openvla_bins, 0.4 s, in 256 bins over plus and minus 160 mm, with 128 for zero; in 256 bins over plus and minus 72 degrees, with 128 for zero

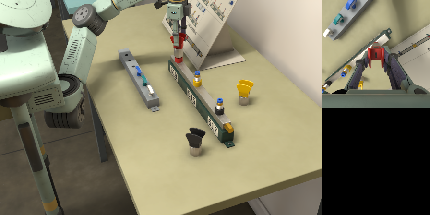R 63 -255 1566, 4 79 61, 33 -58 74, 33. Base. Camera 921, -5 -79 -61

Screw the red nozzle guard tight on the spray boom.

129 128 128 128 130 129 91 128 128 128
